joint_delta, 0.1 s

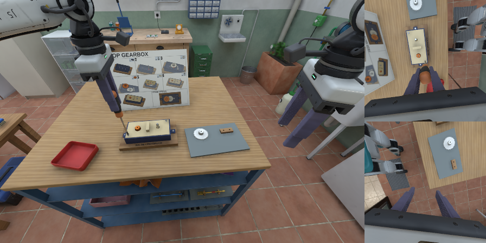R joints 103 58 -83 110 -76 105 -20, 409 -270 1090, 0 0 -100, 96 -27 0, 71. L joints 113 40 -102 83 -73 94 142, 517 239 1085, 0 0 -100, -98 -17 0, 29. Torso joints 397. Camera 151 3 1369, 71 2 -70, 3 -100 0

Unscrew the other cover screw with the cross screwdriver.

L501500501500500502490471
